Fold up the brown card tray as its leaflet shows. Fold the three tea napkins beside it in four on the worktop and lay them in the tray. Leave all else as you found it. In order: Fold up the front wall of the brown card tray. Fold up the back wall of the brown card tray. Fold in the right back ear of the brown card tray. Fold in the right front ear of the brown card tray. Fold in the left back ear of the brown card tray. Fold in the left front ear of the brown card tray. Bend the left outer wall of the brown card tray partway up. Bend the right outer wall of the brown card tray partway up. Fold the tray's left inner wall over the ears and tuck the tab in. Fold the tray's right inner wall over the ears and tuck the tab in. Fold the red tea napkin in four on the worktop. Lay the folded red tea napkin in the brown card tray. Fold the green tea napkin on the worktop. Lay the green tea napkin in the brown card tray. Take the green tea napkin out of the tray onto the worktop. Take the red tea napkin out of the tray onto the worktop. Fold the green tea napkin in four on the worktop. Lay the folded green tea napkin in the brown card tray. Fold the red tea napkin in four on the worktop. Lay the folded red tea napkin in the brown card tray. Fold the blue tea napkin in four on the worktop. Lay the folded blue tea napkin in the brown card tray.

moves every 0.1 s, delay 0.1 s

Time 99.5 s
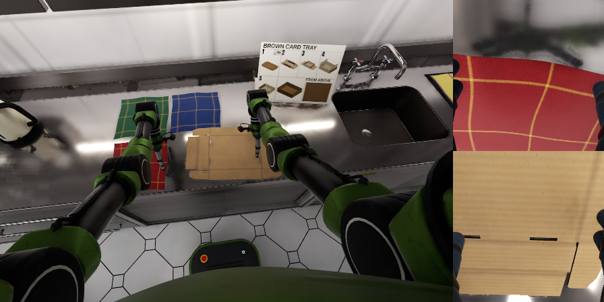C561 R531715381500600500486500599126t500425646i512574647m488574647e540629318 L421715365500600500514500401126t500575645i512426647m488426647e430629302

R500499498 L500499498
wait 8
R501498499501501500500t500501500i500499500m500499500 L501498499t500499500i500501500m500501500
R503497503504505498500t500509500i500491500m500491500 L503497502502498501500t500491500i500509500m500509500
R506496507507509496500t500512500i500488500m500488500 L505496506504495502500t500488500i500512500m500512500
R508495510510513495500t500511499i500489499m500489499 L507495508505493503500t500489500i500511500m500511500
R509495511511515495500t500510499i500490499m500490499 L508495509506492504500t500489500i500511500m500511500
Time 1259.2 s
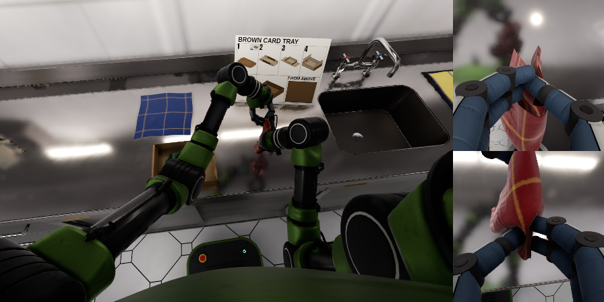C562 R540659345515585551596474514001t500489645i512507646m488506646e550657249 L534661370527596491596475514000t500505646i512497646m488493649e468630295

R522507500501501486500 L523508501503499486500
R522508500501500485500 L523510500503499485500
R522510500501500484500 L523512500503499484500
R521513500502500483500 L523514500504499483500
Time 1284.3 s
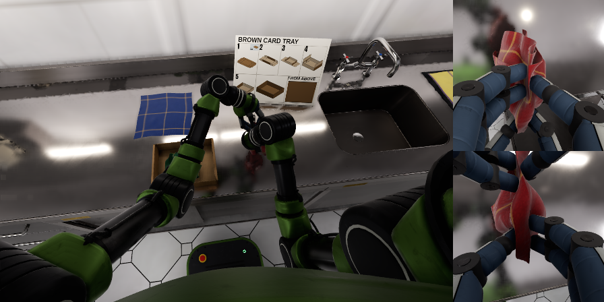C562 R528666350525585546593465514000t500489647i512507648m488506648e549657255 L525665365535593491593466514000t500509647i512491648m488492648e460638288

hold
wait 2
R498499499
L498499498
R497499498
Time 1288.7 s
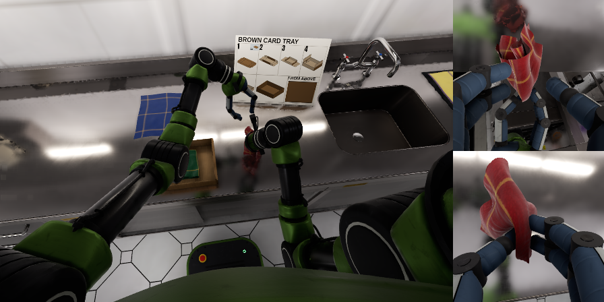C561 R531665351519584551593468518000t500489647i512507648m488506648e552658253 L518656376538583459591474533034t500526645i512475646m488475646e460623309

R502496496504494504500 L491501498489493496500
R502496496504494504500 L491501498489493496500
R502495496504493504500 L491502497489493496500
R502495496505493504500 L491502497489493496500
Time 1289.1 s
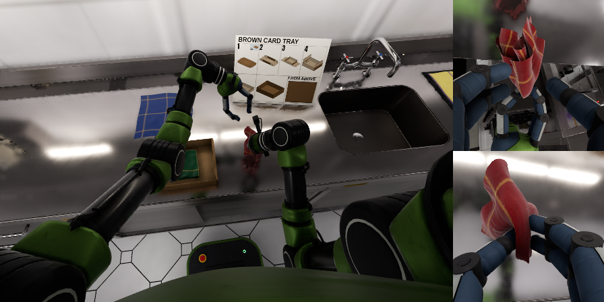C561 R532664350512582556593471523000t500489647i512507648m488506648e552658250 L515656376544576453587475542034t500526645i512475646m488475646e458622310

R503495496505492505500 L491504497489493496500
R503495496505492505500 L491504497489493496500
R504495495505492505500 L490505497489493496500
R503494495505492505500 L491505496489493496500
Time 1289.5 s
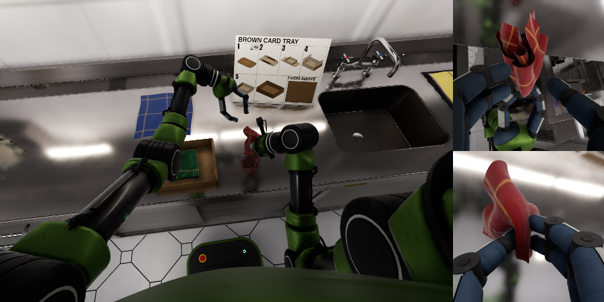C562 R530662347503580560592474530000t500489647i512507648m488506648e551657245 L510657373552568448582477552034t500526645i512475646m488475646e453622307

R503494495505492506500 L491506496489493496500
R503494495505491507500 L491507495490493496500
R504494495505491507500 L491509495489493496500
R504494495505491507500 L491510495489493496500
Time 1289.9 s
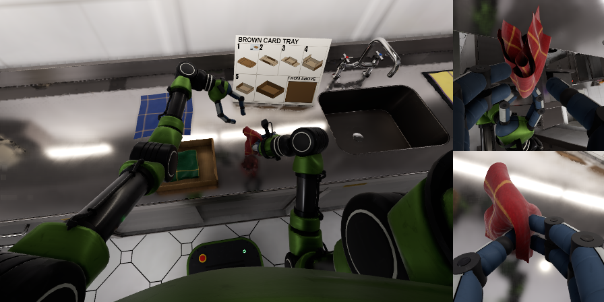C562 R531660346492576564591479537000t500489647i512507648m488506648e550657242 L508659372558559445577481561034t500526645i512475646m488475646e450624307

R504494495505491507500 L491510494489493496500
R504494495505491507500 L491512494489493496500
R504493495505490508500 L491513493489493496500
R504494495505491507500 L492513494490494496500
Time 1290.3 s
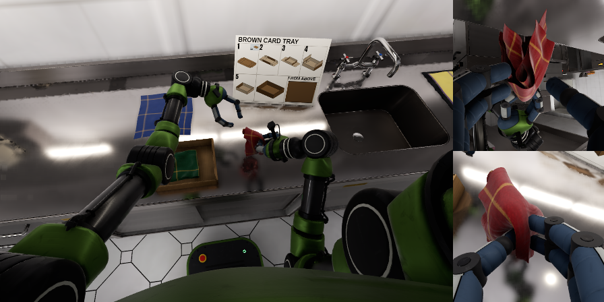C562 R532659345480572567588483544000t500489647i512507648m488506648e549657240 L505662371565550443571485568034t500526645i512475646m488475646e448626305

R503495496504493506500 L494509495
hold
L498501498499499500500
R500499499500500500500 L499500498
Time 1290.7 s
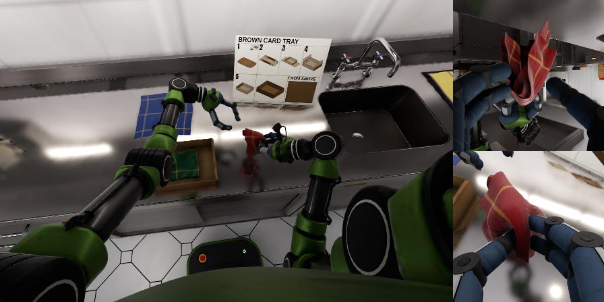C562 R533657344471567568585487550000t500489647i512507648m488506648e548657240 L504665370569544442568489572034t500526645i512475646m488475646e446627304

hold
hold
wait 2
L501502497
L503506495t500496499i500503499m500503499
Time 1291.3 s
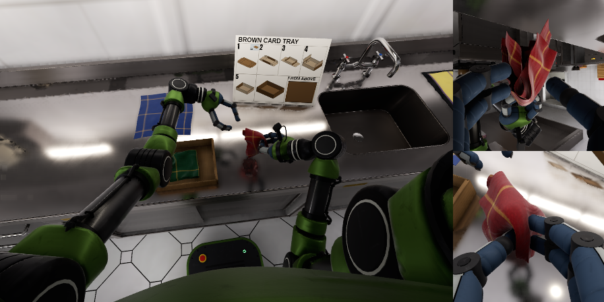C562 R533657344471568568586487550000t500489647i512507648m488506648e548657240 L503665370569544442568489573034t500526645i512475646m488475646e446627304

L506511492t500497500i500503500m500503500
L507514491t500498500i500501500m500502500
L508516490t500495498i500504499m500504499
L509517489t500499500i500501500m500501500
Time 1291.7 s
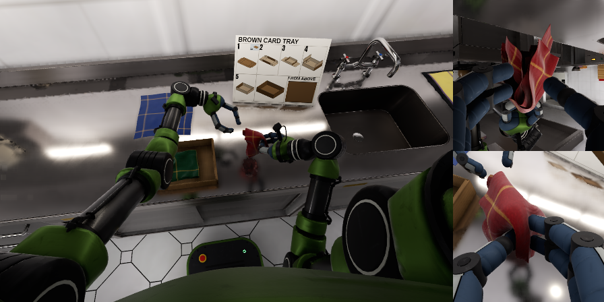C562 R533657344471568568586486550000t500489647i512507648m488506648e548657240 L505668368569544442568489573029t500523645i512477646m488477646e447628303

L509517489t500496499i500503499m500503499
L509517489t500501501i500499501m500499501
L508515490t500497500i500503500m500503500
L506512492t500500501i500499501m500500501
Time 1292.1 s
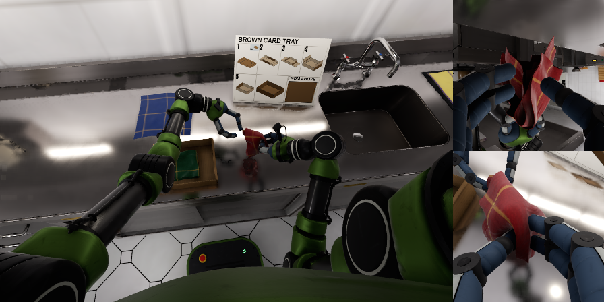C562 R533657344471568568586486550000t500489647i512507648m488506648e548657240 L508674365569544442568489573025t500521645i512479646m488479646e448630301

L504508494t500496499i500503499m500503499
Lt500502501i500499501m500499501
hold
hold
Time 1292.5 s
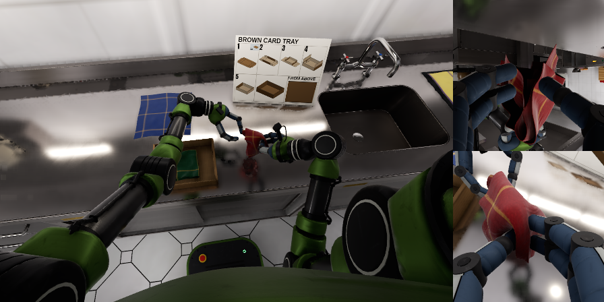C562 R533657344471568568586487550000t500489647i512507648m488506648e548657240 L509677364569544442568489573023t500520645i512480646m488480646e449631300

hold
R497499499500503500500 L499497502500499500500t500501500
R494498500499506500500 L499496506501498499500
R491498502498509500500 L499494511501497499500
R489497502497510501500 L499493515502496498500
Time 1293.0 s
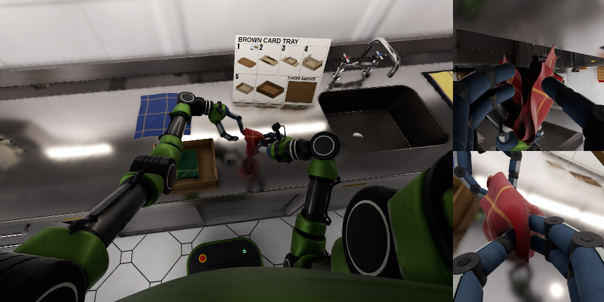C562 R532657344474568568587487547000t500489647i512507648m488506648e548657239 L509676365570544443567489573026t500522646i512479647m488479647e449631300

R488497503497512501500 L498492517502495499500
R487496503497513502500 L498493517502495499500
R486496503497515502500 L499493516502495499500
R486495502497516502500 L499493513
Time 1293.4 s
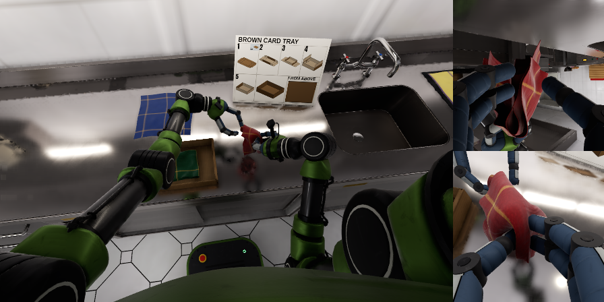C562 R529656346482570569593489536000t500489647i512507648m488506648e549656238 L509675370573544447563486576026t500522646i512479647m488479647e448628303

R485494500497517502500 L499495508501498499500
R484494499497518502500
R483493498497518503500
R483493498498519503500
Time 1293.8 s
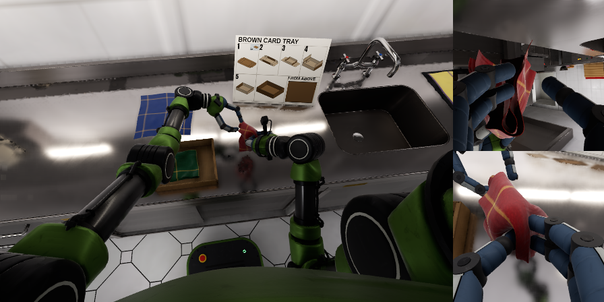C562 R525655347493573568598492518000t500489647i512507648m488506648e551656237 L509673374575544450561485578026t500522646i512479647m488479647e448625306

R484493497498518504500 L500499498
R485493497499518503500
R486492496499516503500
R487492496499515503500
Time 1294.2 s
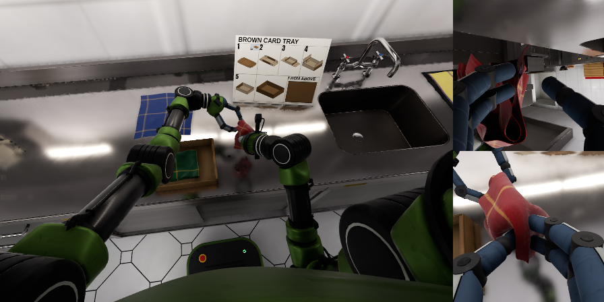C562 R520653346504574567600496499000t500489647i512507648m488506648e553656237 L509673374575544450561485578026t500522646i512479647m488479647e448625306

R488493497499514503500
R489494497500513503500
R490494497500511502500
R491495497500510502500
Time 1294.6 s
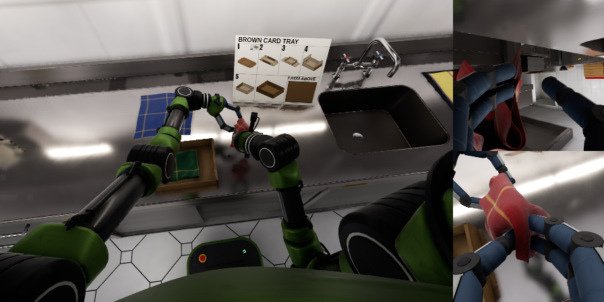C562 R517651345512575565599499484000t500489647i512507648m488506648e555656239 L509673374575544450561485578026t500522646i512479647m488479647e448625306

R494496497
hold
hold
hold
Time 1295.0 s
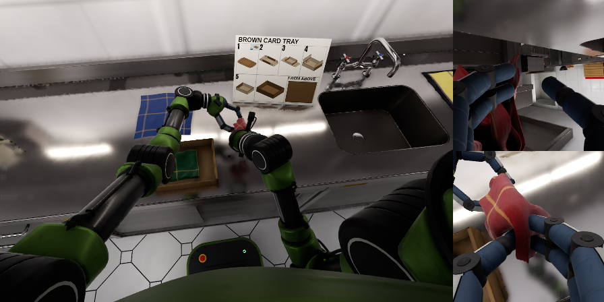C562 R515650345515575564597500477000t500489647i512507648m488506648e555657241 L509673374575544450561485578026t500522646i512479647m488479647e448625306

R500499499
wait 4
L500501497
L500503495
L500507493
L500508492
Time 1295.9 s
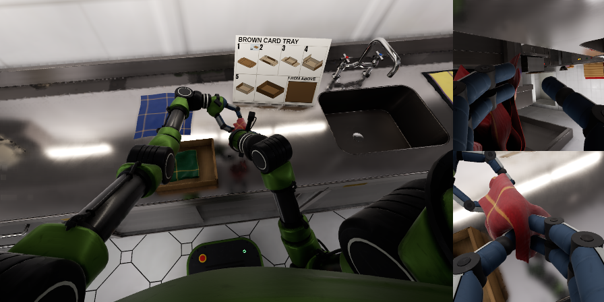C562 R515650345515575564597500477000t500489647i512507648m488506648e555657241 L509674373575544450561485578026t500522646i512479647m488479647e448625305

L499509491
L499509490
L499509491
L499508492
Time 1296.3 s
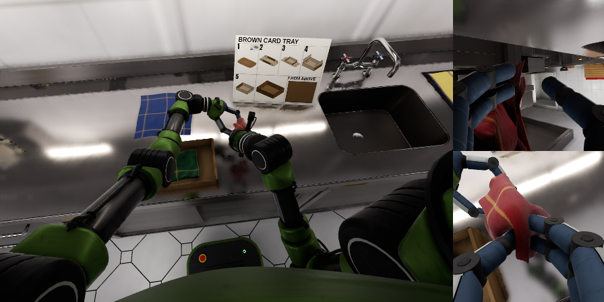C562 R515650345515575564597500477000t500489647i512507648m488506648e555657241 L509677371575544450561485578026t500522646i512479647m488479647e448627304

hold
hold
hold
hold
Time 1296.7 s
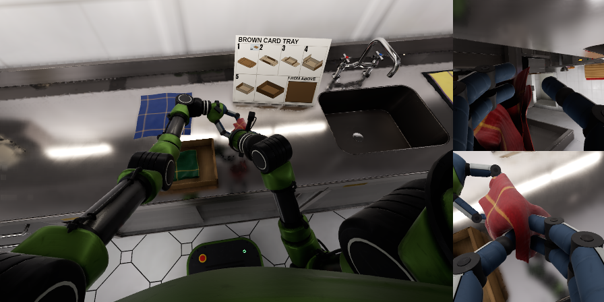C562 R515650345515575564597500477000t500489647i512507648m488506648e555657241 L509679370575544450561485578026t500522646i512479647m488479647e448629302

L502501496
L504502494
L507504492
L508504492
L510504491
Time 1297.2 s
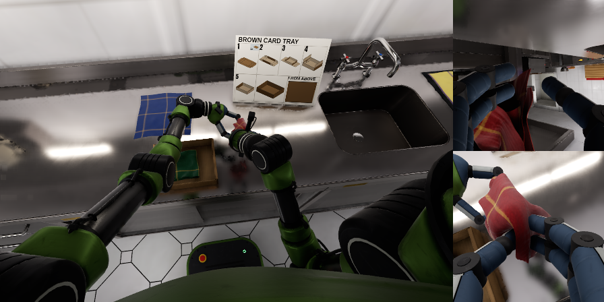C562 R515650345515575564597500477000t500489647i512507648m488506648e555657241 L510680368575544449561485578026t500522646i512479647m488479647e448630301

L511503490
L512503489
L513501488
L512500489
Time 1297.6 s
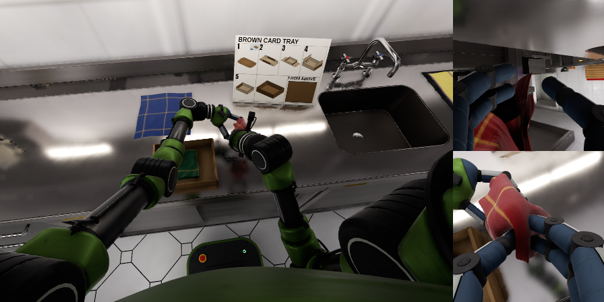C562 R515650345515575564597500477000t500489647i512507648m488506648e555657241 L513681366575544450561485578026t500522646i512479647m488479647e450632299

L511499489
L509499490
L508499492
L506499494
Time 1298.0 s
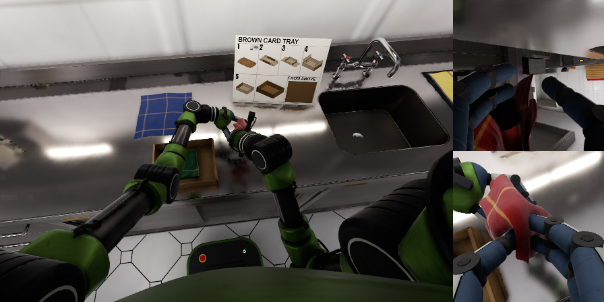C562 R515650345515575564597500477000t500489647i512507648m488506648e555657241 L517681363575544450561485578026t500522646i512479647m488479647e451635295

hold
hold
hold
L499499499
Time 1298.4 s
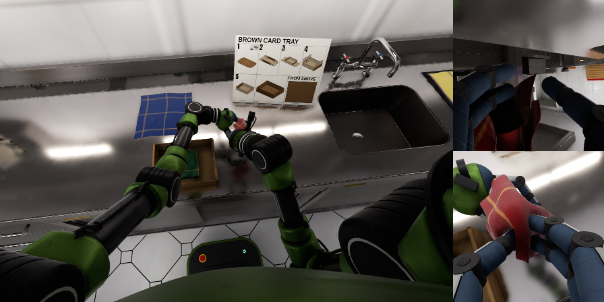C562 R515650345515575564597500477000t500489647i512507648m488506648e555657241 L518681362575544450561485578026t500522646i512479647m488479647e451636294

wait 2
Lt500498500i500503500m500503500
Lt500495500i500506500m500506500
Lt500495500i500506500m500506500
Lt500495500i500506500m500506500
Lt500495500i500506500m500506500
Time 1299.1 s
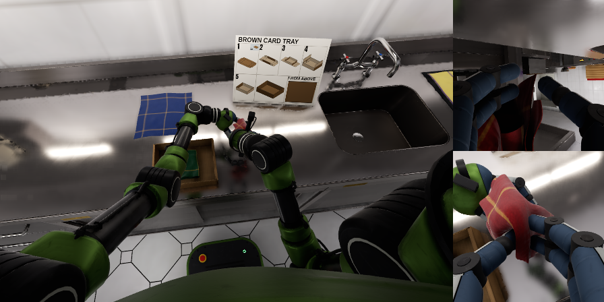C562 R515650345515575564597500477000t500489647i512507648m488506648e555657241 L518681362575544450561485578016t500518646i512484647m488484647e451636294

Lt500495500i500506500m500506500
Lt500495500i500506500m500507500
Lt500495500i500506499m500507499
Lt500495500i500507499m500507499
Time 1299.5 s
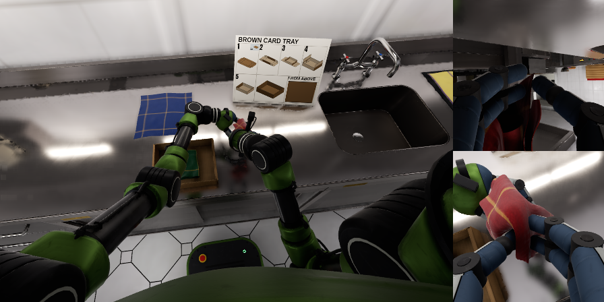C562 R515650345515575564597500477000t500489647i512507648m488506648e555657241 L518681362575544450561485578003t500512646i512491647m488492647e451636294

Lt500495500i500506500m500506500
Lt500495500i500505500m500505500
Lt500494500i500504500
Lt500494499i500501500m500503499
Lt500491496i500506498m500509497
